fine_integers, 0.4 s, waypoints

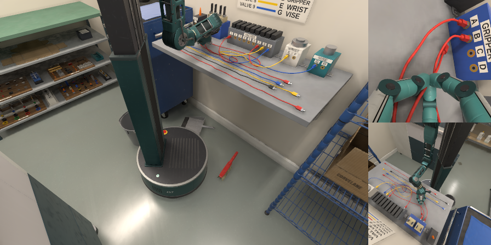R 228 378 910, 16 81 -57, 90 11 41, 0, tips 0 -7 152, 5 3 153, -6 4 153. Base. Camera 162 -794 1391, -5 69 -72, 100 4 -3
22759,37758,90985,-14420,-20195,-11902,0,0,-732,15249,512,296,15323,-616,356,15286,0,0,0

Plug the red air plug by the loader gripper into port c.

22443,36026,94712,-13795,-19915,-12317,968,0,799,14413,-1411,-817,13907,1295,-751,13958,-16,0,0
